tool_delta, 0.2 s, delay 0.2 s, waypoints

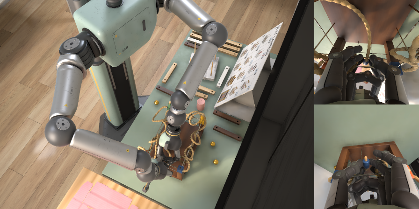R -59 1358 517, 20 90 39, -89 0 46, 10, tips 0 -16 145, 23 24 147, 0 11 147, -23 -21 97. L -41 1351 550, -21 88 -42, 90 1 -44, 15, tips 0 16 145, 23 -19 146, 0 -16 146, -23 22 97. Base. Camera 1442, -5 85 52, 100 6 0

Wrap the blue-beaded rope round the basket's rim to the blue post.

R518500486500499499490t500506498i500500499m500492497r500500501 L499496478500501500499t500500500i500500500m500500501r500500501 B500500500
